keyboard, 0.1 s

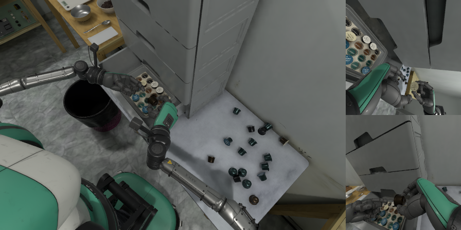R -78 581 328, -47 55 69, 75 -17 64, 13, tips 15 27 124, 15 65 125, 7 45 63, -10 43 56, -22 41 51. L -154 592 390, 69 -18 -70, -63 -62 -47, 32, tips 15 -14 125, 15 -79 125, 6 -44 74, -10 -40 66, -21 -39 59. Base. Camera 850, -2 90 43, 100 3 0

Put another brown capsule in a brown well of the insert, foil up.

R> a8 r6 w5 i2 j1 x13 L> a1 r6 s1 k2 q2 j1 x1
